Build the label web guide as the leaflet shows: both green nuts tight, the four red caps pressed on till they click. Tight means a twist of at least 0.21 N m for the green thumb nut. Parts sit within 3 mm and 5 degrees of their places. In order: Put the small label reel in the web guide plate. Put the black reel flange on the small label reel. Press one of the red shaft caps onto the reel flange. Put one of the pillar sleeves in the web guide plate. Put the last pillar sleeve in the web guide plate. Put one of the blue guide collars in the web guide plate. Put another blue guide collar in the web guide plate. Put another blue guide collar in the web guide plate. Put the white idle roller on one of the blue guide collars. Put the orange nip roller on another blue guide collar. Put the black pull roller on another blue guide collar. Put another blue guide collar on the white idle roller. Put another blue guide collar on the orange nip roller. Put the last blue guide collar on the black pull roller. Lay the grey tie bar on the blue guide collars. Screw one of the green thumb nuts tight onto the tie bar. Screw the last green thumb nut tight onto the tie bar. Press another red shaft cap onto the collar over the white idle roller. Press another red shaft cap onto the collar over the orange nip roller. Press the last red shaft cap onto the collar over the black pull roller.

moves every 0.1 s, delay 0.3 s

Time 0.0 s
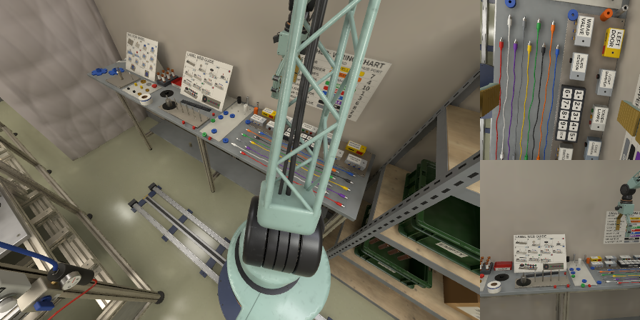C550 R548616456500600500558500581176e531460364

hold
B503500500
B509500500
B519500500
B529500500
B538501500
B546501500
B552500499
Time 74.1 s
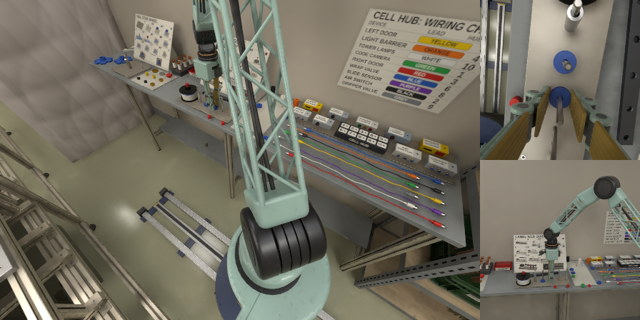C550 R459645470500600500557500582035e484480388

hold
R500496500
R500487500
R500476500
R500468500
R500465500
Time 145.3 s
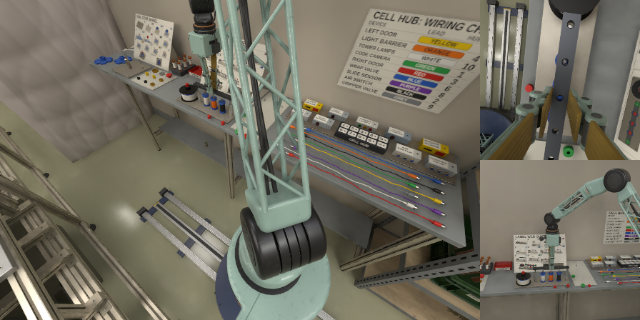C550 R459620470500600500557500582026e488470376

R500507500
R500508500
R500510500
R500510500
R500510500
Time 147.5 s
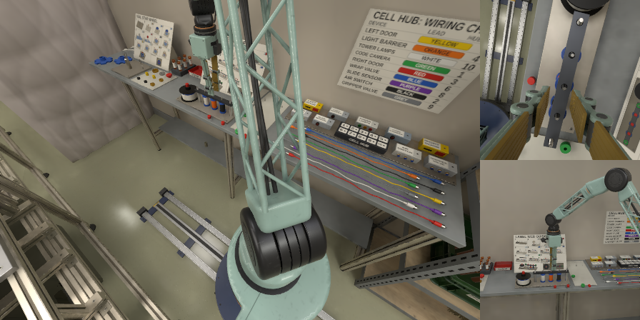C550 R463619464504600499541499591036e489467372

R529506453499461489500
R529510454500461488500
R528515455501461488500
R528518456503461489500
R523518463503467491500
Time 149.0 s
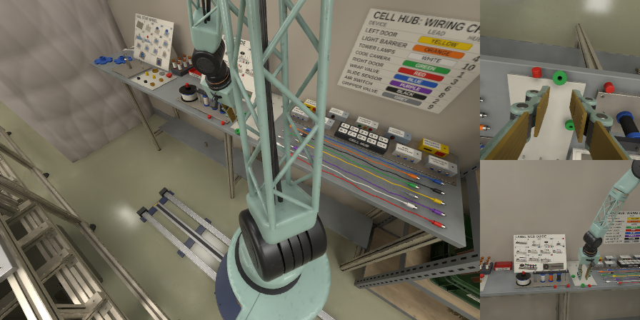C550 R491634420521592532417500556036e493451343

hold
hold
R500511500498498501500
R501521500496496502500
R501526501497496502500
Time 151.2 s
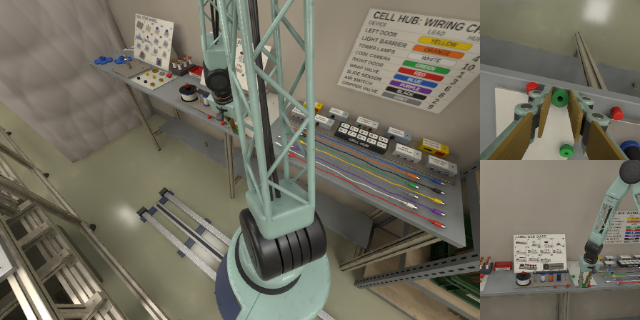C550 R491647420517594529413500550028e491457356

R498480503
R497482504499500500500
R496483505
R493485509498500501500
R490487513496500502500
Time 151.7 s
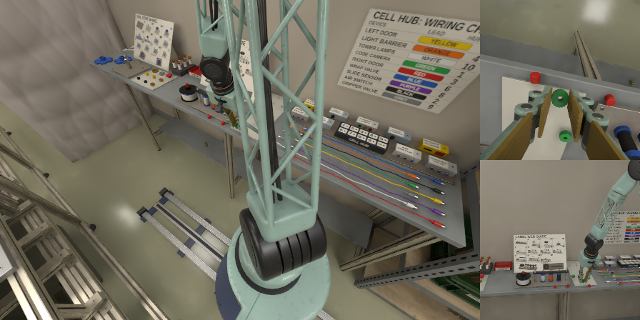C550 R491637421517594529413500550028e495452346

R488489515495500503500
R487490515495500503500
R486492517495500503500
R484494520495500504500
R483495521495500504500
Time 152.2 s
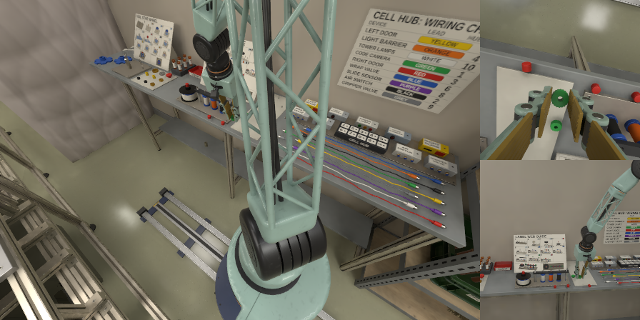C550 R486630426514596523413501550028e496451344

R482494522495499504500
R476494529493497505500
R470492536491495506500
R466491540490491506500
R466491540492487506500
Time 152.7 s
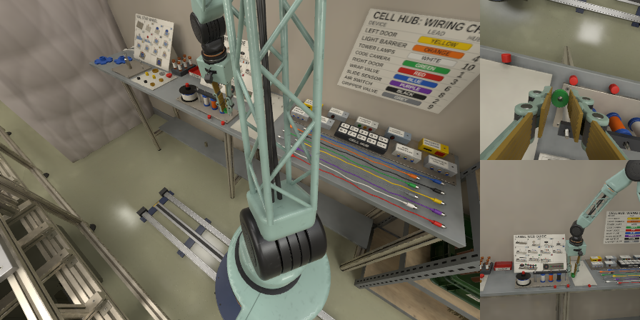C550 R475626439508599512412501548028e494455353

R466491541495485505500
R466491542499485503500
R465491542501485501500
R465491542502485501500
R466490543502484501500
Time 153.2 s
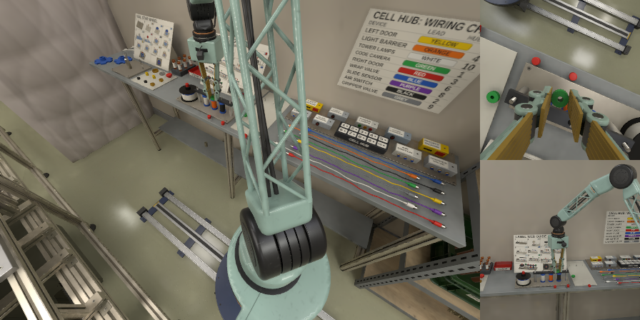C550 R458621459501600498404501528028e487466371

R467490541502485501500
R471493536502487501500
R477498528502490501500
R486506518502494501500
R492512510502497501500
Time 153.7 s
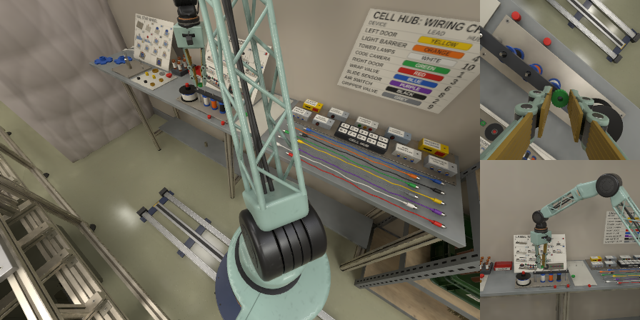C550 R440616480501600498400501501028e478478384

R497511504
hold
hold
hold
R501504500
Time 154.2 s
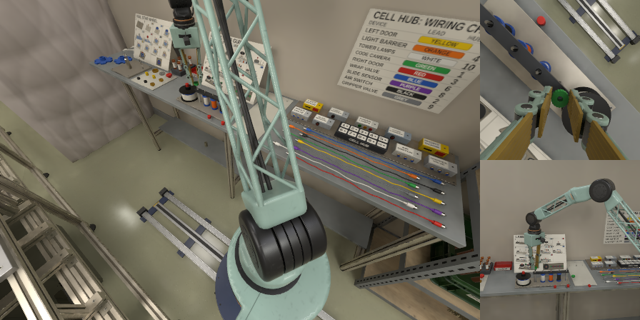C550 R436619486500600499400500495028e475483388

R501506501
R500507501
R500506500
R500506500
R500507500
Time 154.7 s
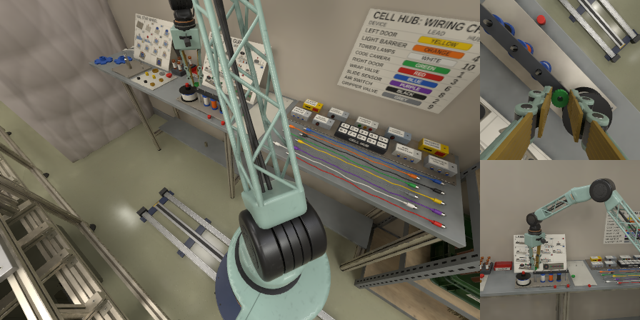C550 R436621486500600500400500495028e475483388

R500507499
R500506499
R500503500
R500501500500503500500
R500501500500517500500
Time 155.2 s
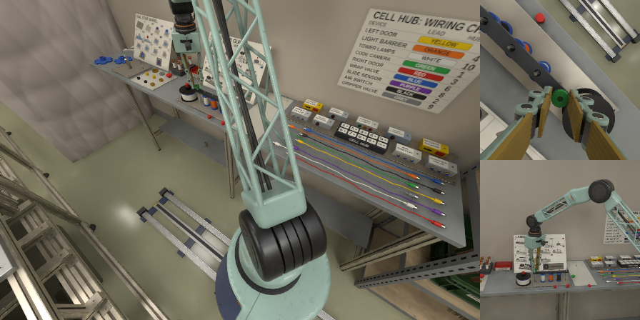C550 R436624486500600500400500495028e474484389

R500501500501533500500
R500501500500541500500
R500501500500542500500
R500501500500542500500
R500501500500542500500
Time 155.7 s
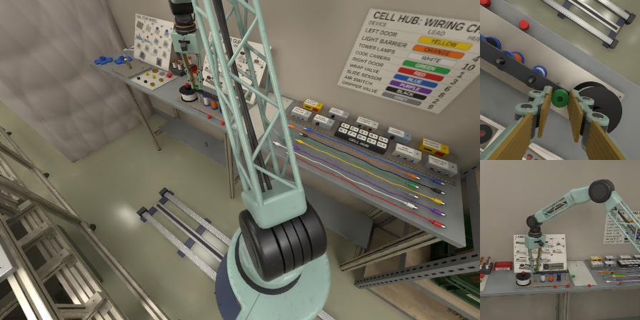C550 R436624486500600501406500534028e474484389

R500501500500542501500
R500501500500543501500
R500501500500543500500
R500501500500542500500
R500501500500542500500
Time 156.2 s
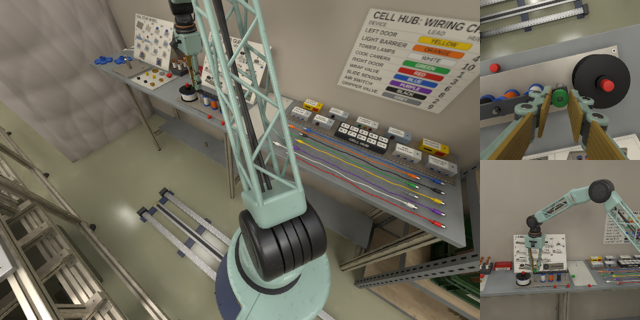C550 R436624486500600500458500591028e474484389

R500501500500542500500
R500501500500542500500
R500501499500543501500
R500501499500542500500
R500501499500542500500
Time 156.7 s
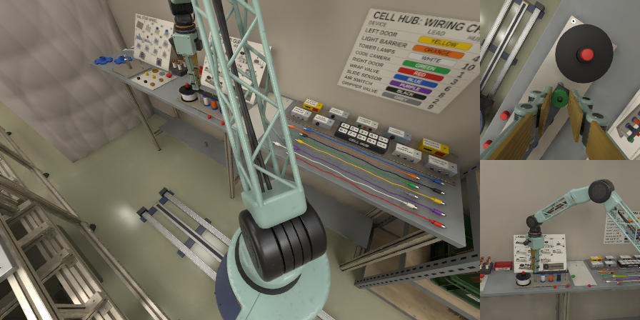C550 R436624486500600500526500597028e474484389

R500501499499542500500
R500501499500542500500
R500501499500542500500
R500501499500543501500
R500501499499543501500
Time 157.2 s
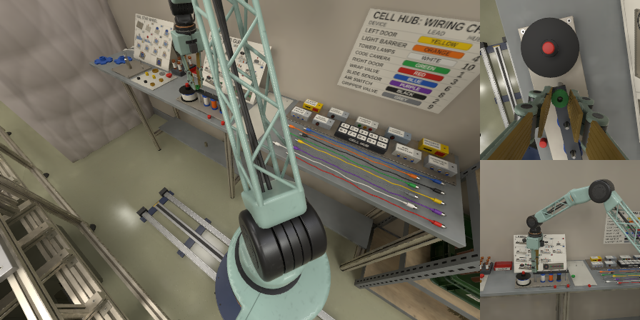C550 R436624486500600501590499543028e474484389

R500501499499542500500
R500501499499542500500
R500501499500542501500
R500501499500542501500
R500501499500542500500
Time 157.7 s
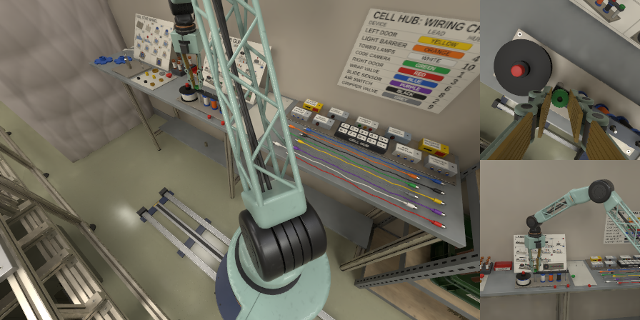C550 R436624486500600500594500467028e474484389

R500500499500542500500
R500500499500542501500
R500500499500542501500
R500500499500542501500
R499500499500543500500
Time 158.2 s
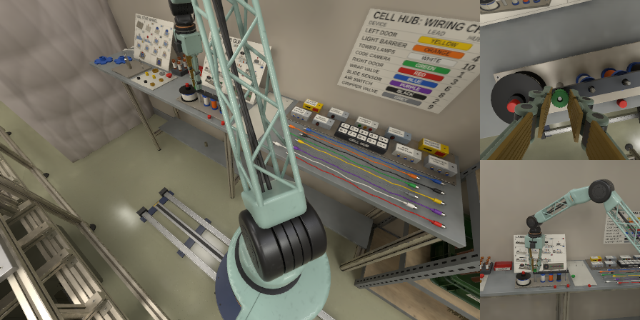C550 R436624486500600500544500410028e474484389

R499500500500542500500
R499500500500542500500
R500500500500542501500
R500500500500542501500
R500500500500542500500
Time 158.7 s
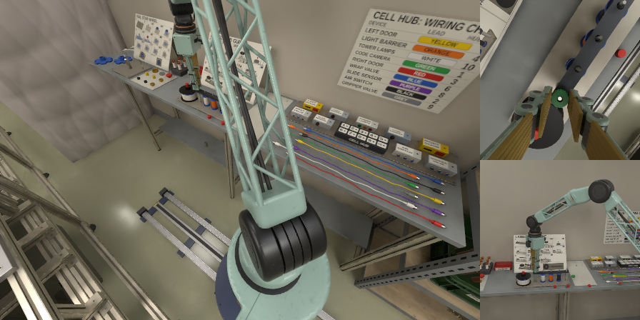C550 R436624486501600500475500403028e474484389

R499500500500531500500
R499500500500514500500
hold
R500500500
R500500500500500501511
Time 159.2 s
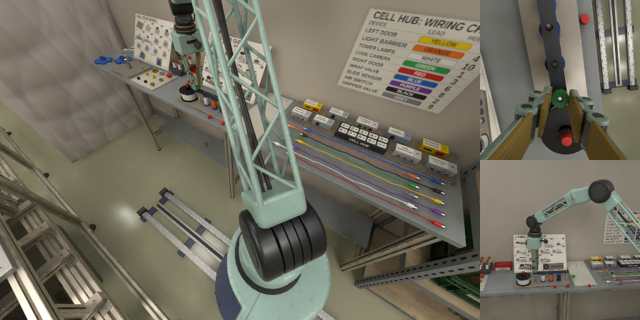C550 R436624486500600500420500439028e474484389

R500500500500501500500
hold
R499500500500500500500
R500500500
R500501500500489500500
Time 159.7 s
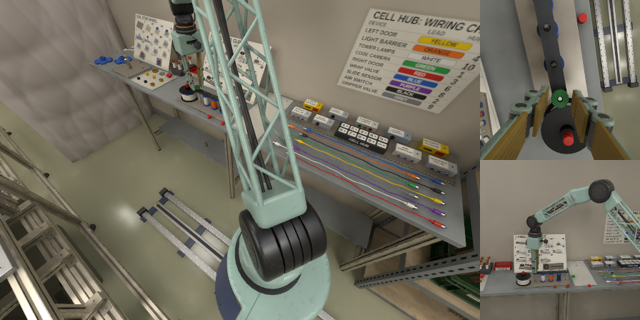C550 R436624486500600500420500440039e474484389

R500501500500472500500
R500501500500461500500
R500501500500458500500
R500502500500458500500
R500502500500458500500
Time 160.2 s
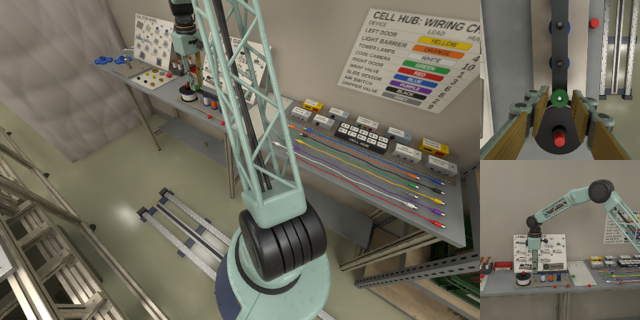C550 R436625486500600500438500421039e474484389

R501501500500458500500
R501501500500458500500
R500502500500458500500
R500502500500458500500
R500501500500458500500
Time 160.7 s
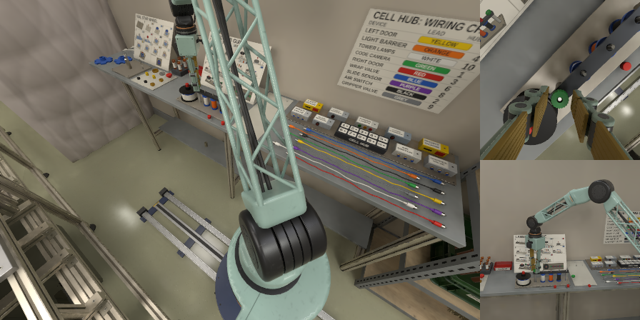C550 R436626486500600500519500402039e474484389

R500500500500458500500
R500500500500458500500
R500500500500458500500
R500500500500458500500
R500500500500458499500
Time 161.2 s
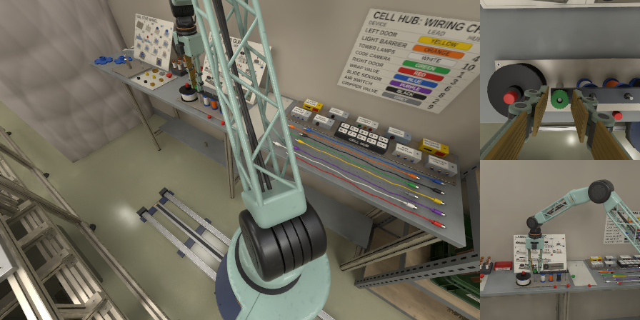C550 R436626486500600500583500444039e474484390

R500500500500458499500
R499500500500458500500
R500500500500458500500
R500500500500459500500
R500500500500458500500
